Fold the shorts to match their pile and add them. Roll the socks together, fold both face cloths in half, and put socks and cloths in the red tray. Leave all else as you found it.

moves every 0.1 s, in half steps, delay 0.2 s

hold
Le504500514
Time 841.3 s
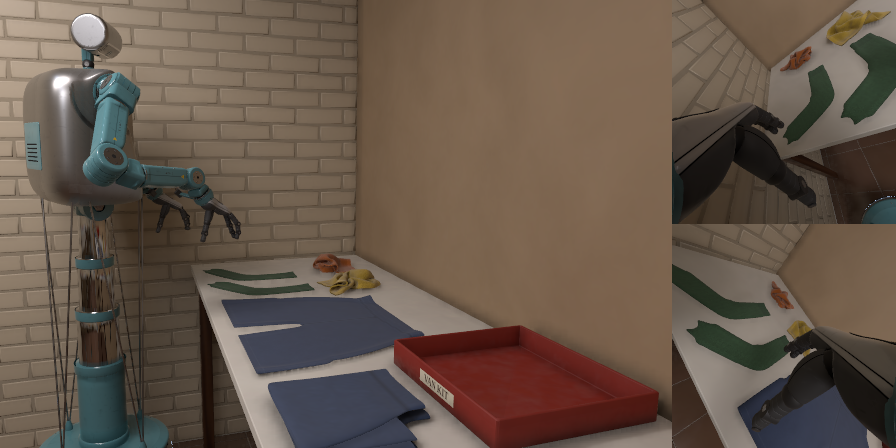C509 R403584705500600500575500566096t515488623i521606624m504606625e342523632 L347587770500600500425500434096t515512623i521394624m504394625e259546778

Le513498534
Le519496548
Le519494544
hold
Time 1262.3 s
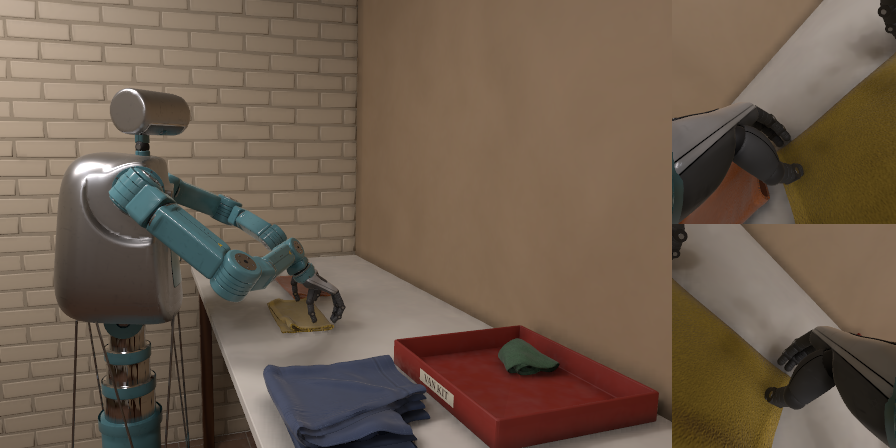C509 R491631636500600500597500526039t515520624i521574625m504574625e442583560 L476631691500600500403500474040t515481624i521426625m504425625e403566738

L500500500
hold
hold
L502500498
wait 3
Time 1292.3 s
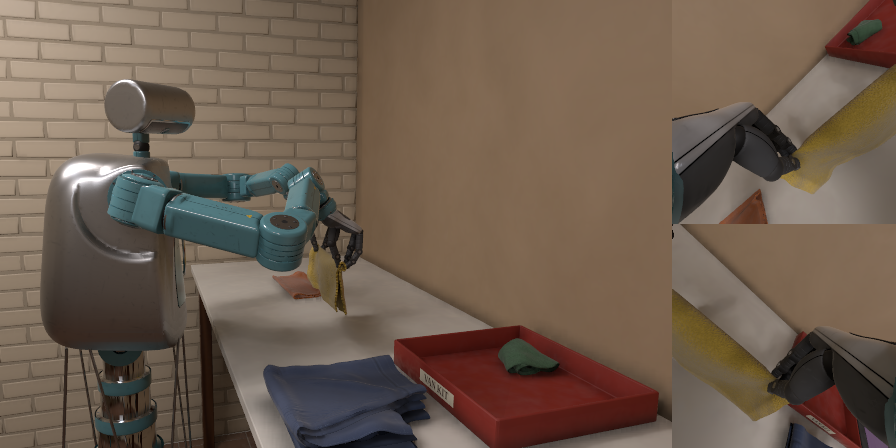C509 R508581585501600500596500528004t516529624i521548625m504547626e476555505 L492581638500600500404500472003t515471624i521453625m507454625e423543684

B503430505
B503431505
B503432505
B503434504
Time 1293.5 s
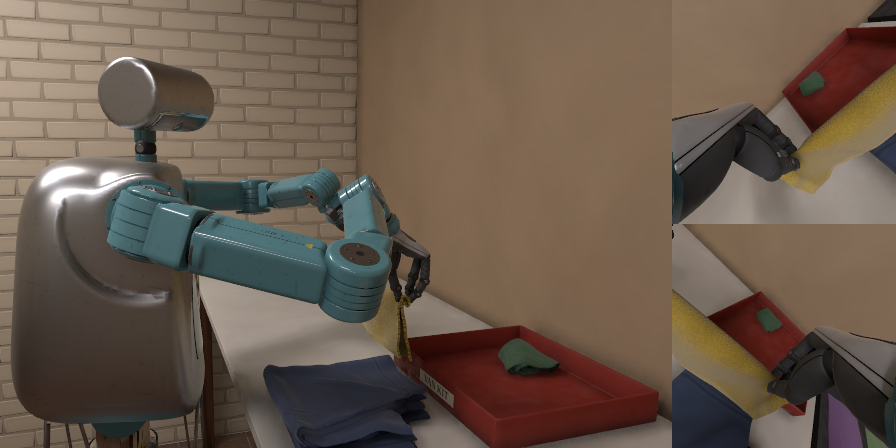C509 R535581512501600500595500532004t516529624i521548625m504547626e507555432 L517581564500600500405500468003t515471624i521453625m507454625e446543609

B501478502
B501484501
B500491500
B503496500
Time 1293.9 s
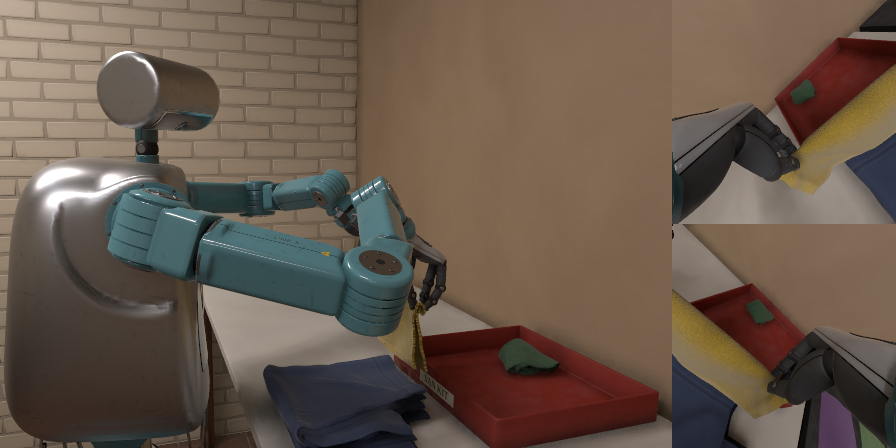C509 R540581501501600500594500533004t516529624i521548625m504547626e511555423 L521581554500600500406500467003t515471624i521453625m507454625e449543599

B513495500
B526489500
B536484500
B538482500
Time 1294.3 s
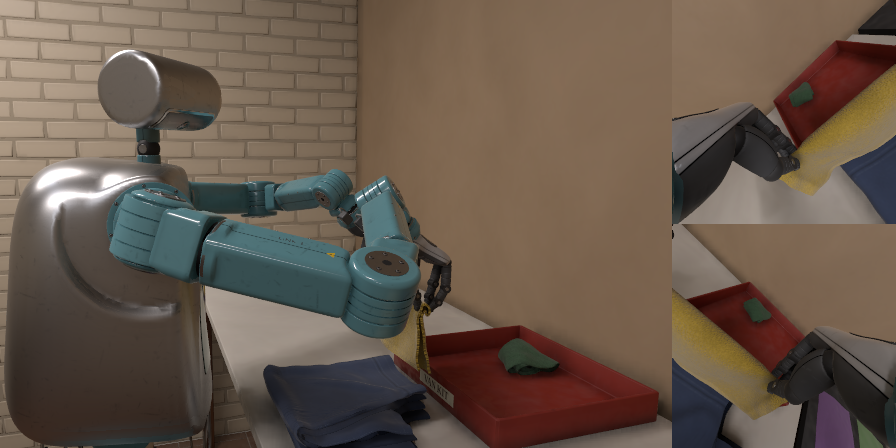C509 R545581500501600500594499533004t516529624i521548625m504547626e517555422 L527581553500600500406500467003t515471624i521453625m508454625e455543599

B531485500
B517492500
hold
hold
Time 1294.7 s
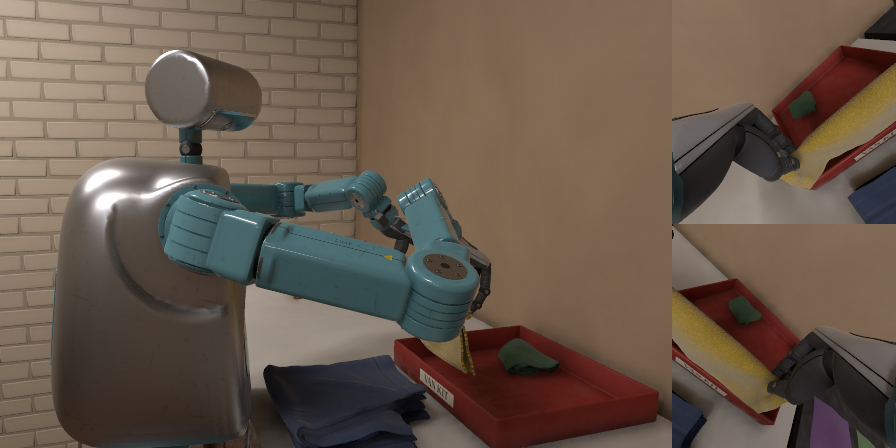C509 R561582498500600500594500533004t516529624i521548625m504547626e532555420 L543582551500600500405500467003t515471624i521453625m507454625e470543597

hold
L502502500
hold
hold
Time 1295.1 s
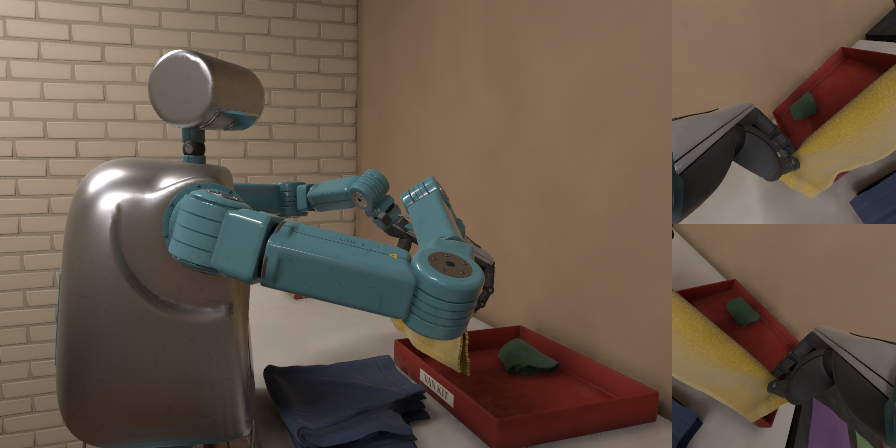C509 R560581498501600500594499533004t516529624i521548625m504547626e531555420 L542581551500600500405500467003t515471624i521453625m507454625e470543597

hold
hold
hold
hold
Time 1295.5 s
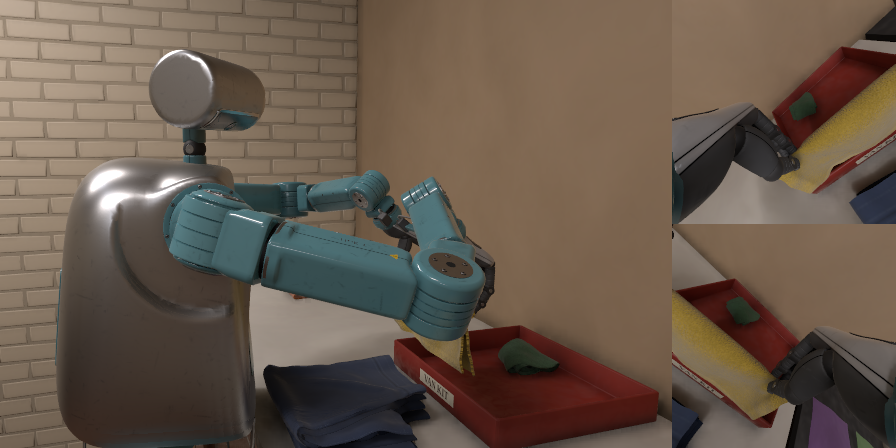C509 R560581498501600500594500533004t516529624i521548625m504547626e531555420 L542581551500600500405500467003t515471624i521453625m507454625e470543597

hold
hold
hold
hold
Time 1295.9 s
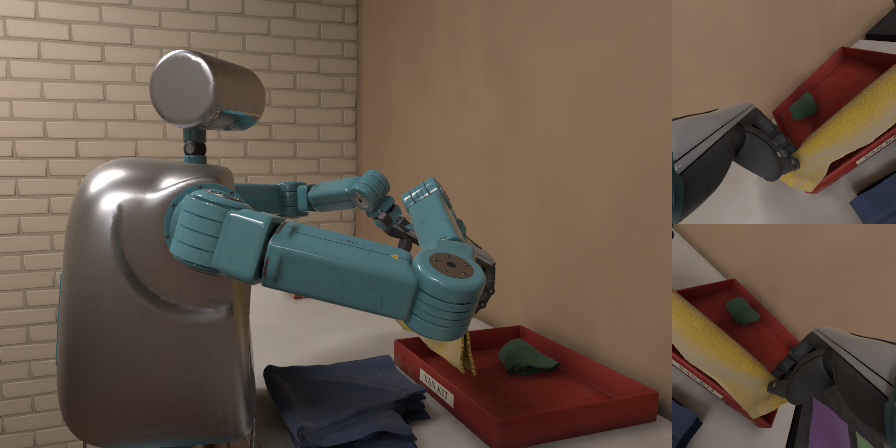C509 R561581498501600500594500533004t516529624i521548625m504547626e531555420 L542581551500600500405500467003t515471624i521453625m507454625e470543597

hold
hold
hold
hold
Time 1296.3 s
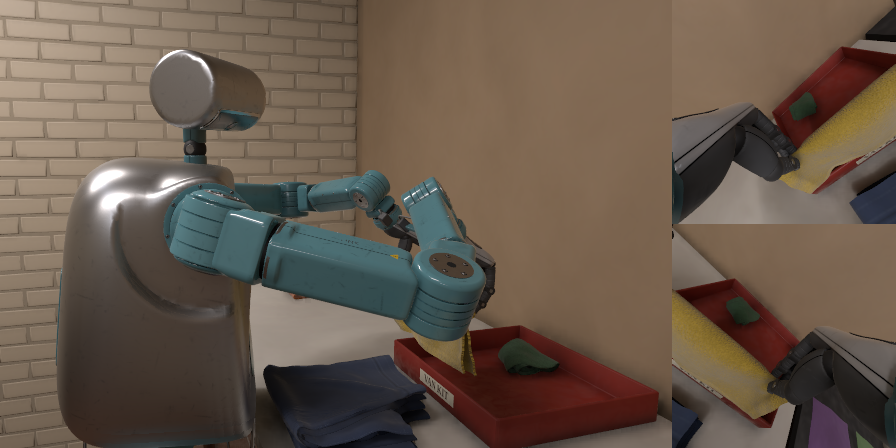C509 R561581498501600500594500533004t516529624i521548625m504547626e531555420 L542581551500600500405500467003t515471624i521453625m507454625e470543597

hold
hold
hold
hold
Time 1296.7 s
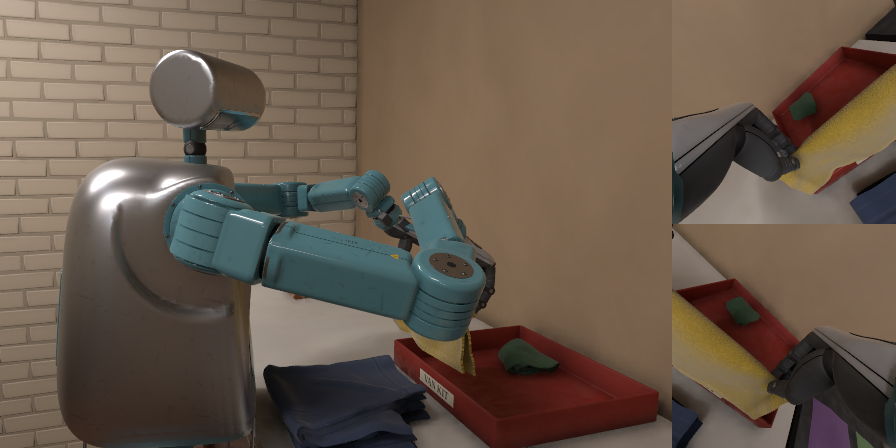C509 R561581498501600500594500533004t516529624i521548625m504547626e531555420 L542581551500600500405500467003t515471624i521453625m507454625e470543597

hold
hold
hold
hold
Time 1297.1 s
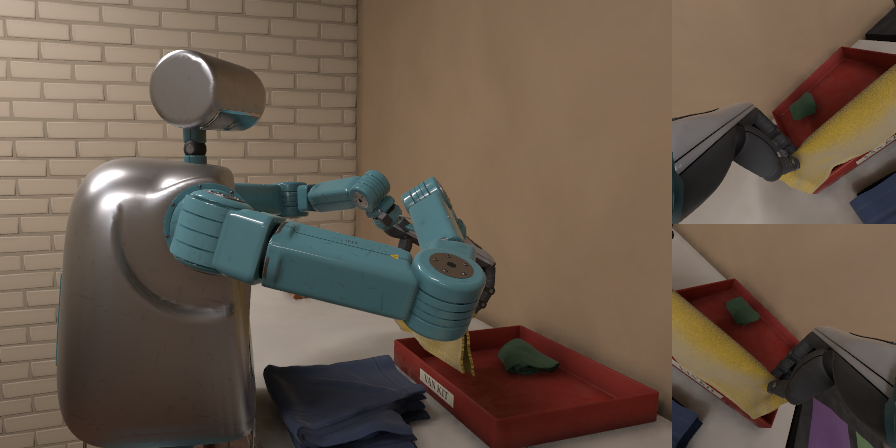C509 R561581498501600500594500533004t516529624i521548625m504547626e531555420 L542581551500600500405500467003t515471624i521453625m507454625e470543597

hold
hold
hold
hold
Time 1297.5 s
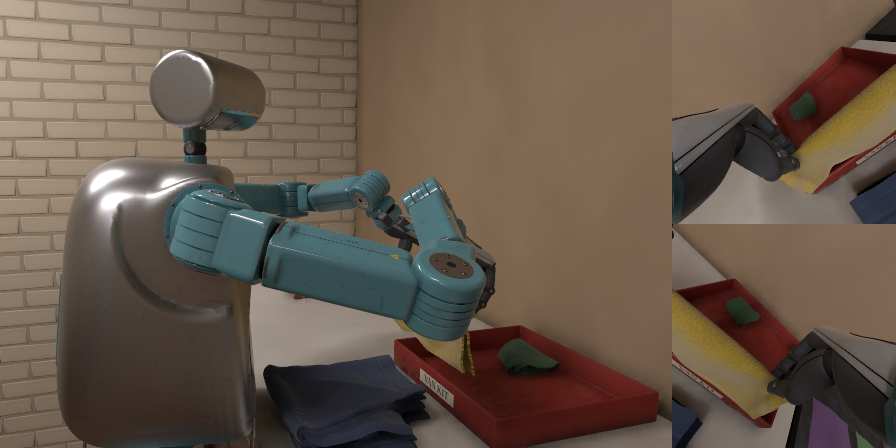C509 R561581498501600500594500533004t516529624i521548625m504547626e531555420 L542581551500600500405500467003t515471624i521453625m507454625e470543597

hold
hold
hold
hold
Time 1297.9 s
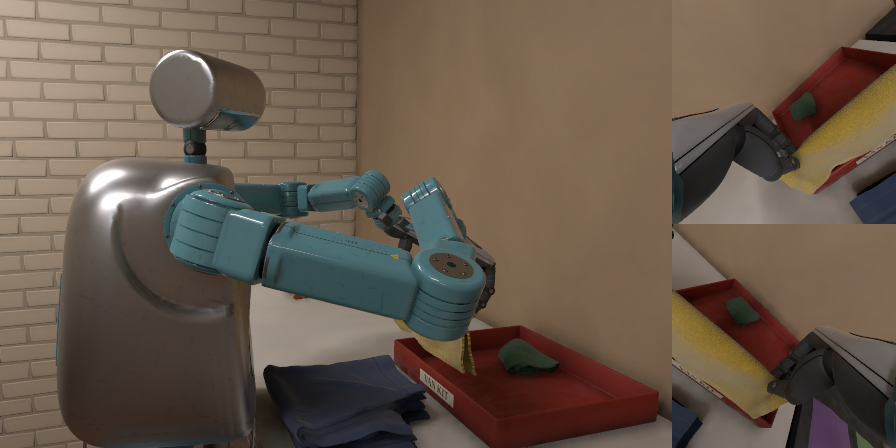C509 R561581498501600500594500533004t516529624i521548625m504547626e531555420 L542581551500600500405500467003t515471624i521453625m507454625e470543597

hold
hold
hold
hold
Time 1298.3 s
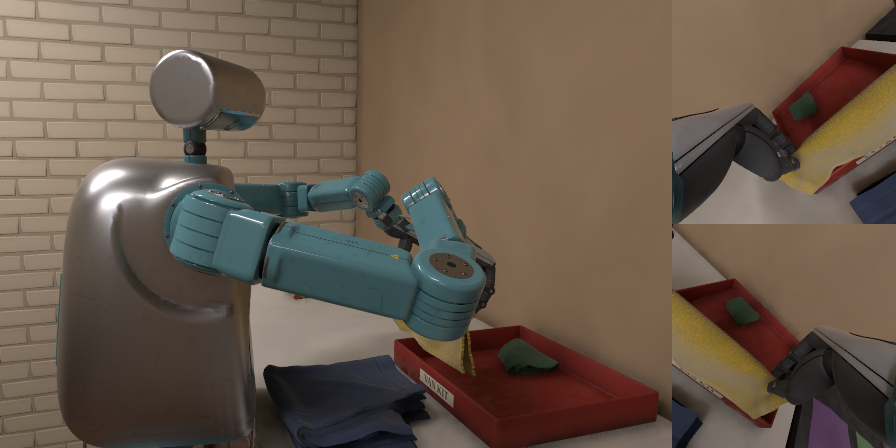C509 R561581498501600500594500533004t516529624i521548625m504547626e531555420 L542581551500600500405500467003t515471624i521453625m507454625e470543597

hold
hold
hold
hold
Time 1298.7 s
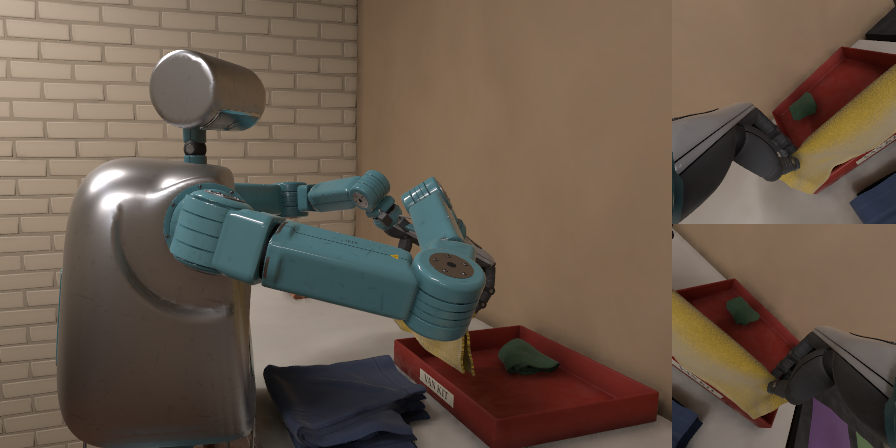C509 R561581498501600500594500533004t516529624i521548625m504547626e531555420 L542581551500600500405500467003t515471624i521453625m507454625e470543597

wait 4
R523502494 L526502496
R545504491500502500500 L547504493500502500500
R549508491 L552508494
R540512496 L542512500
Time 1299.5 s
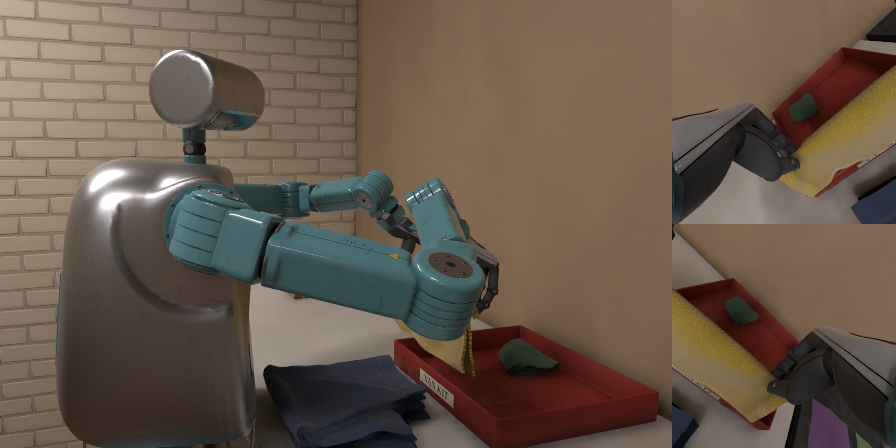C509 R567582497500600500595500532004t516529624i521548625m504547626e531555420 L549582550500600500405499468003t515471624i521453625m507454625e473544594

R529526504 L531524503
R523540507 L523538505
R517550506 L517550506
R510552502 L511554504
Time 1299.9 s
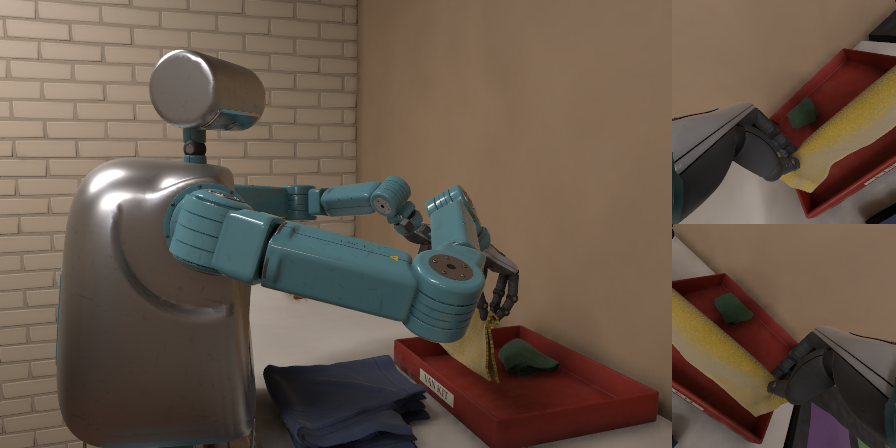C509 R573588498500600500595500532004t516529624i521548625m504547626e531557421 L555588550500600500405499468003t515471624i521453625m507454625e476546591

R504552501 L504552501
R504552501 L504550501e498518498
R511548504 L511550504
R517546508 L517546508
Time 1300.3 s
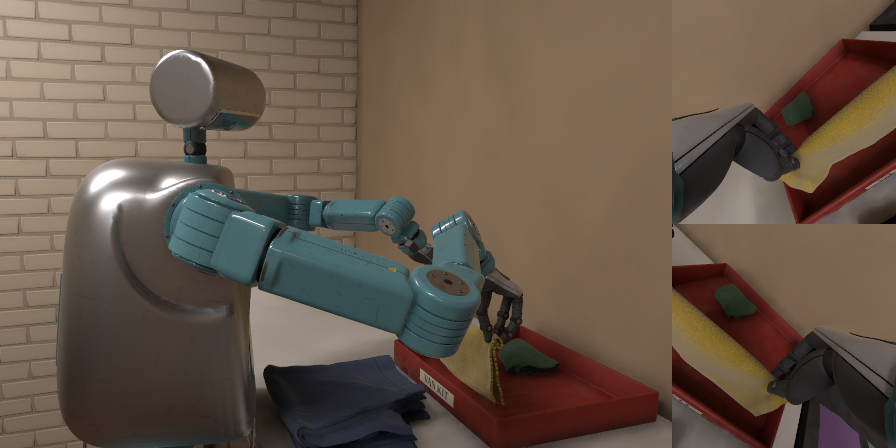C509 R574598498500600500595500532004t516529624i521548625m504547626e529562421 L556598551500600500405500468003t515471624i521453625m507454625e475551590

R526542508 L524542509
R529538508e498504516 L530538510
R532536509 L534536511
R534536511 L534536511
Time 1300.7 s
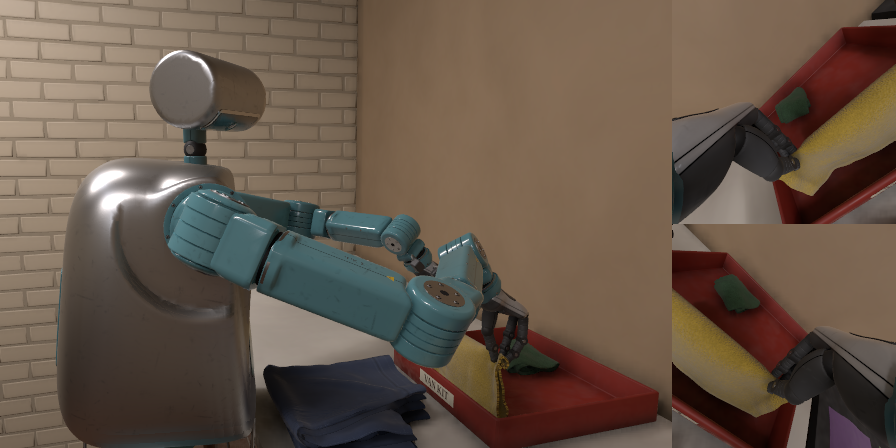C509 R579607500500600499595500532004t516529624i521548625m504547626e529565424 L561607553500600500405500468003t515471624i521453625m507454625e477555587

R534536513 L534536511
R536536511 L534536511
R534536511 L534538511
R532538509 L532538511
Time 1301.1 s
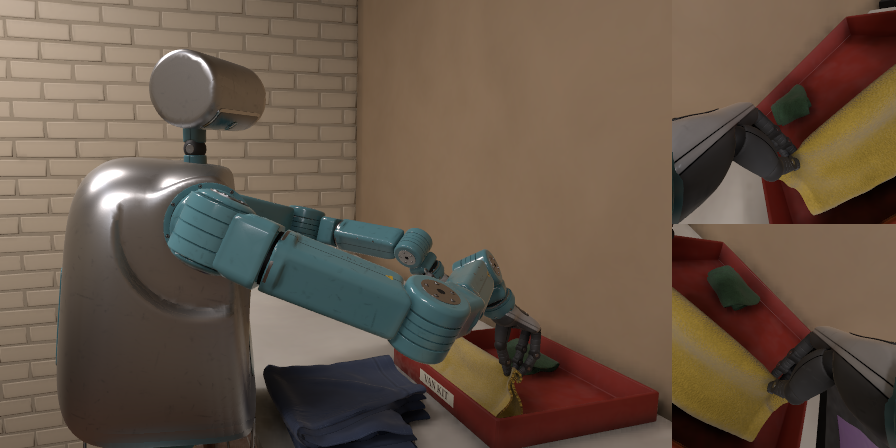C509 R586615502500600499595500532004t516529624i521548625m504547626e528566430 L568615555499600500405499468003t515471624i521453625m507454625e480558581

R530540510 L532538509
R528542510 L530540510
R524542509 L524542509
R519542505 L519542507
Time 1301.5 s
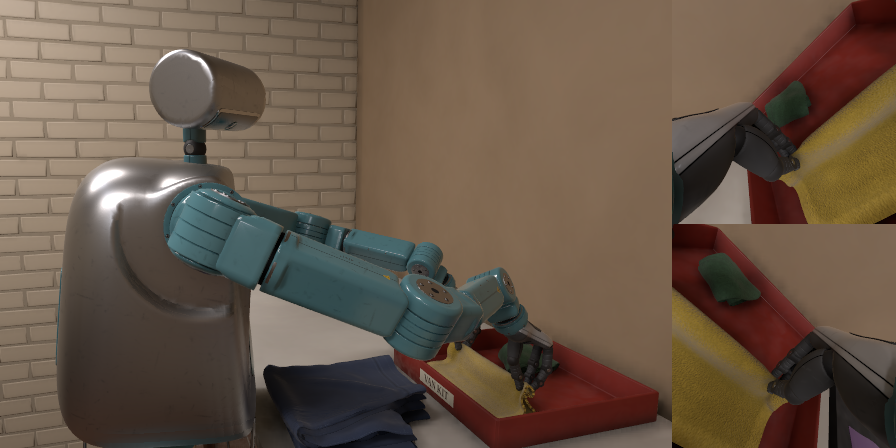C509 R593624504500600500595500532004t516529624i521548625m504547626e527568438 L575624557499600499405499468003t515471624i521453625m507454625e484561572

R510526502 L510528502
hold
R500500500
hold
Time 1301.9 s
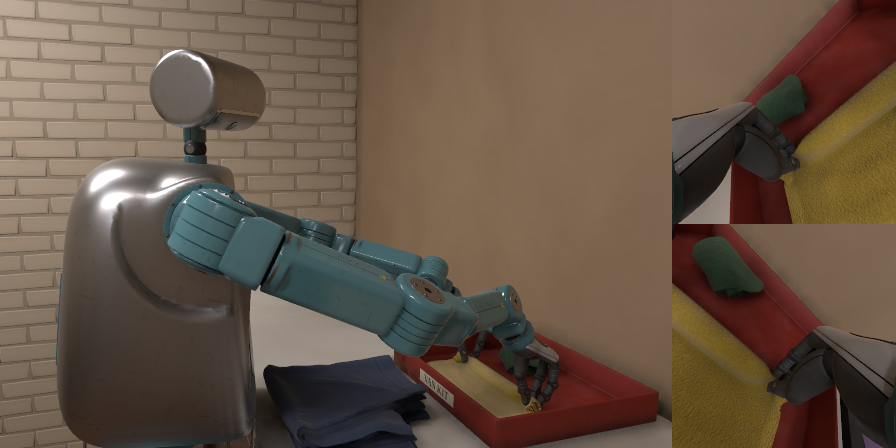C509 R595629505501600500595500532004t516529624i521548625m504547626e525569442 L578629558500600500405500468003t515471624i521453625m507454625e485563566

hold
hold
R500500500 L498500502
R500500502 L498502502
L498502502
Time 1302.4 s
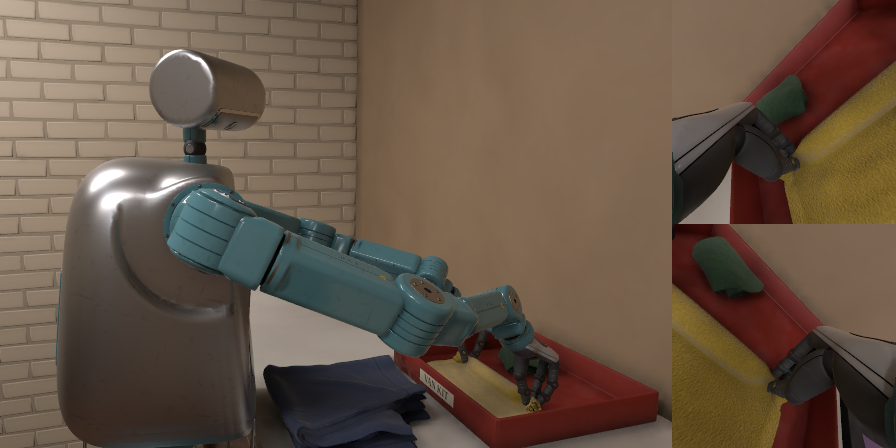C509 R595629505501600500595499532004t516529624i521548625m504547626e525569442 L578629558500600500405500468003t515471624i521453625m507454625e485563566

hold
hold
R509500503500502502500 L510500502
R517500504 L517498506502502500500
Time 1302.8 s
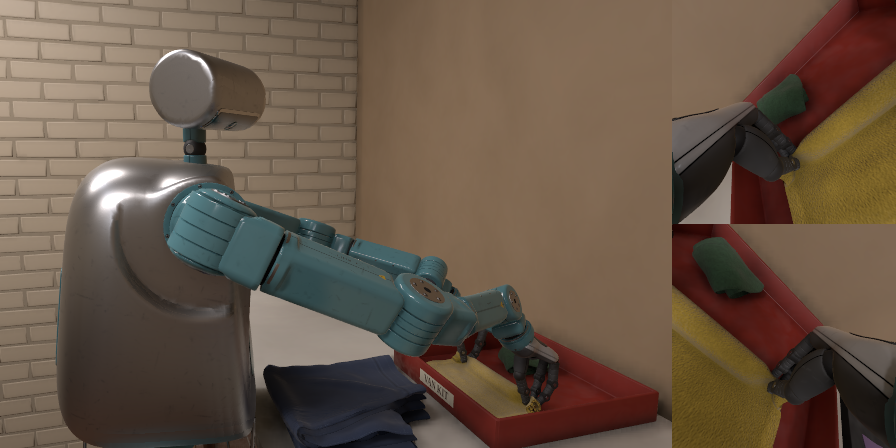C509 R595629505501600500595500532004t516529624i521548625m504547626e525569442 L578629559500600500405500468003t515471624i521453625m508454625e485564567

R513500504502500502500 L513498504
hold
R500500500500500500500 L502500500
hold
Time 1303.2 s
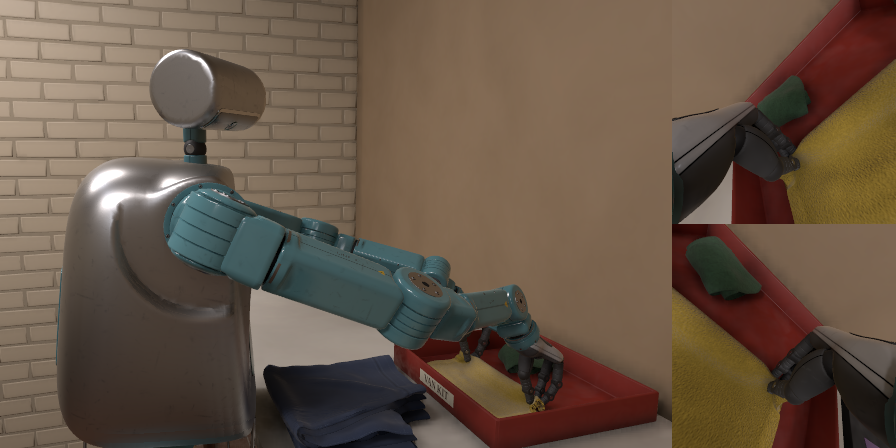C509 R598629506499600501595500531004t516529624i521548625m504547626e525567446 L580629559500600500405500469003t515471624i521453625m508454625e487563563

hold
Rt502531489m501490494 L500500500t503470489
Rt501522493i499490495m501499497 Lt502478493i499509495m497501497
Rt500504499i500510501m500515500 Lt501496499i500490501m497486501
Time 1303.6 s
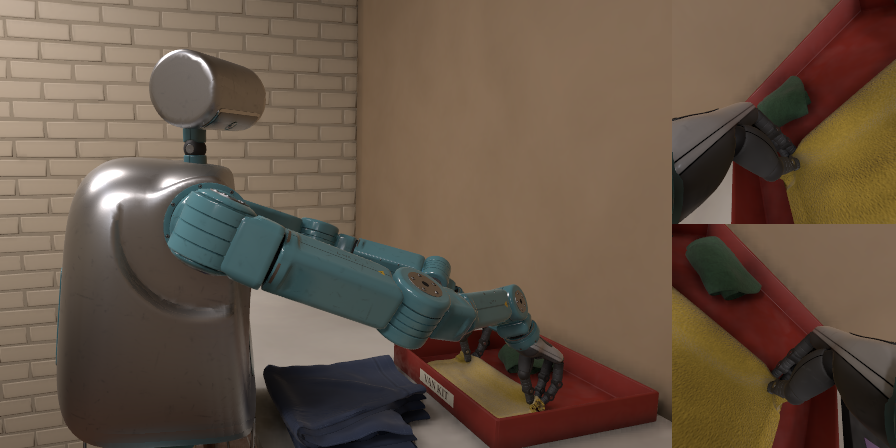C509 R597629506499600500595500531004t516529624i521548625m505547626e525567446 L580629559500600501405500469003t515472624i521453625m507454625e487563563

Rt499491500i500523501m499527502 Lt500509501i500475501m499479501
Rt499488500i500522500m499521500 Lt500512501i499476500m499477501
Rt499487501i500519499m500514499 Li499480499m499482500
Rt500495500i500509499 Lt500505500i500492500m499491500
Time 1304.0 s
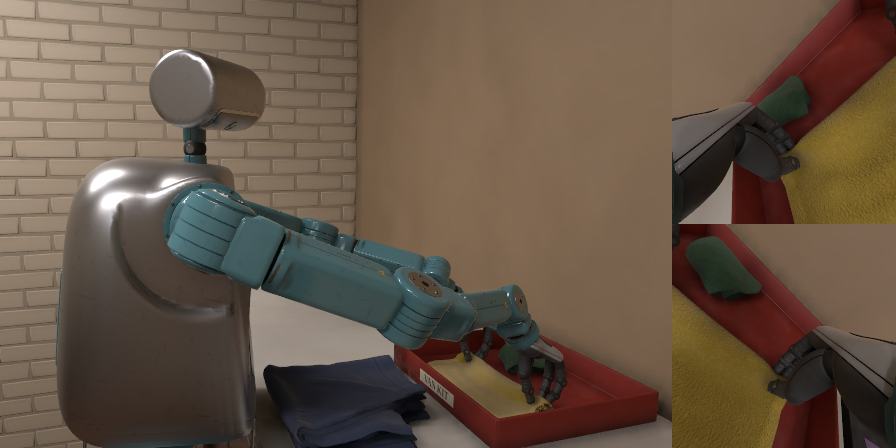C509 R598629506499600500595500531034t515521624i521569626m504571626e525567446 L580629559500600501405500469034t515479625i521429625m505430626e487563563

Ri500503500 Lt500501500i500498500m499498500
Rt500501500 Lm500501500
Li500501500
hold
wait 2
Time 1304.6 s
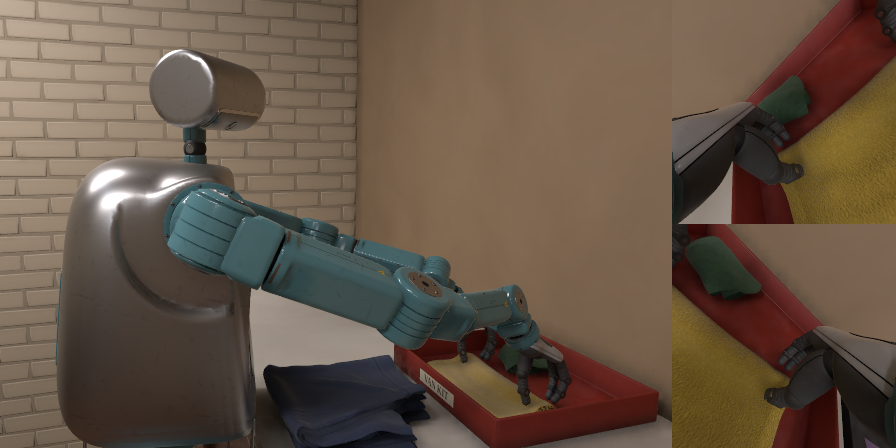C509 R598629506499600500595500531041t515519625i521575625m504575625e525567446 L580629559500600501405500469041t515481625i521425625m504426626e487563563

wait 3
R502470500 L500470500
R500438500 L500438500498498500500
R493426497 L492426499e493464550
R481432493e518478457 L481432495
R466438487 L464438491
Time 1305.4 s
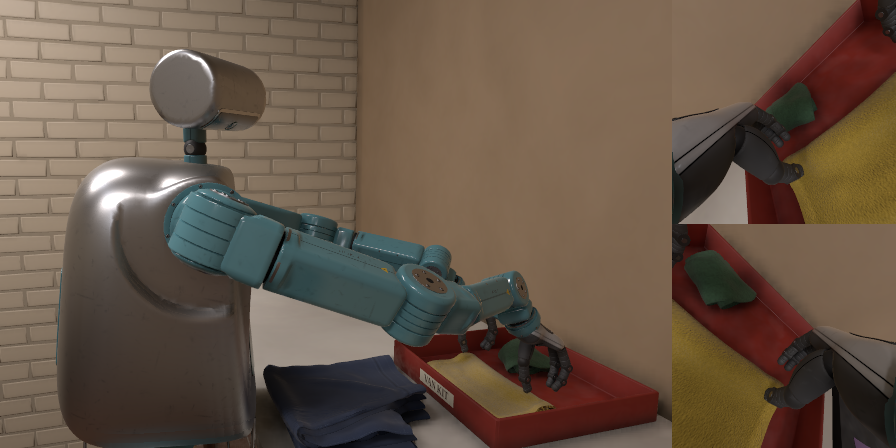C509 R597617506500600500595500531041t515519625i521575625m504575625e527565442 L579617559500600500405500468041t515481625i521425625m504426626e486558569

R451442483 L450442487
R442454480 L441454485
R442464480 L441464483
R440474481498500500500 L441472483
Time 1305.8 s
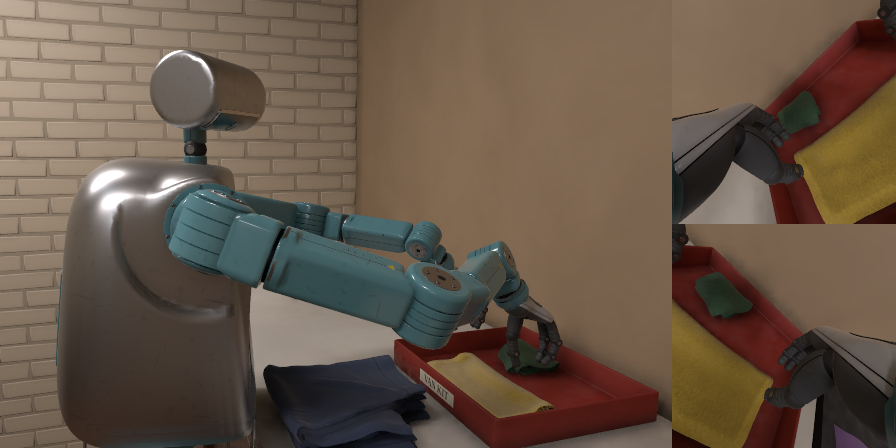C509 R588607503500600501595500531041t515519625i521575625m504575625e530562430 L570607556501600500405500468041t515481625i521425625m504426626e481554582

R437478481 L439476481
R432482480 L432482480
R430484478e496500460 L428486480e473492534
R426490479e494500462 L426490479
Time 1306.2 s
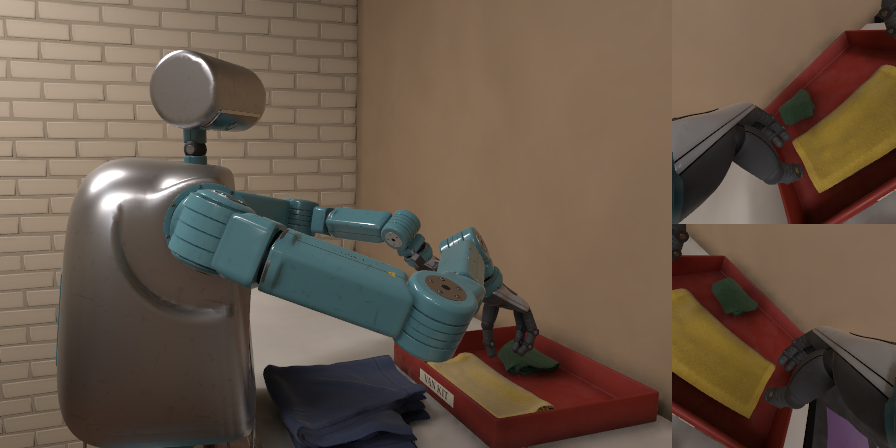C509 R574602498501600500595499531041t515519625i521575625m504575625e529564421 L556602552501600500405500468041t515481625i521425625m504426626e474553590

R428492480 L428492478
R454498487 L453498485
R483500494 L483500494
hold
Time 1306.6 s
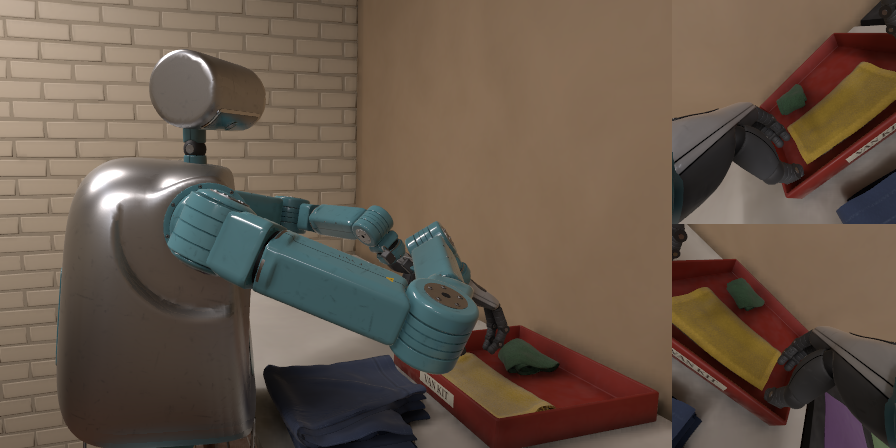C509 R560600494501600500595499531041t515519625i521575625m504575625e528564414 L542600548501600500405501468041t515481625i521425625m504426626e469552596

hold
hold
hold
hold
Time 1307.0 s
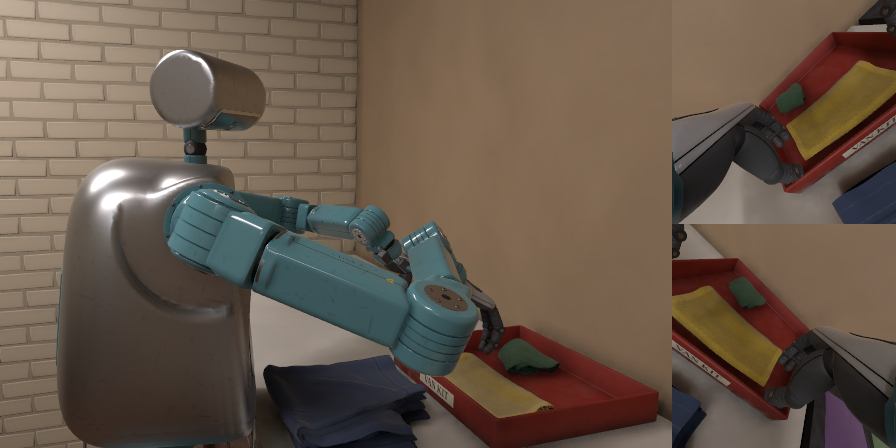C509 R560600494500600500595500531041t515519625i521575625m504575625e528564414 L542600548500600500405500468041t515481625i521425625m504426626e469552596

L502500498
hold
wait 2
B496503500
B487510500
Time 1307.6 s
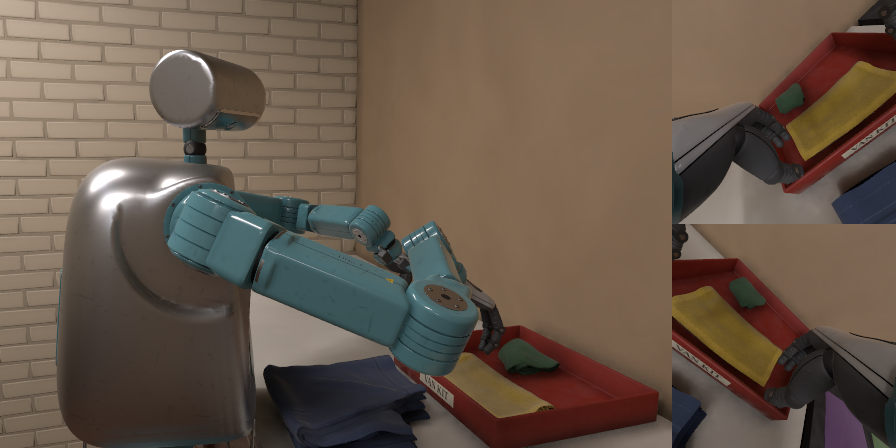C509 R560600494500600500595500531041t515519625i521575625m504575625e528564414 L542600548500600500405500468041t515481625i521425625m504426626e470552595

B475520500
B465527500
B461530500
B464527500
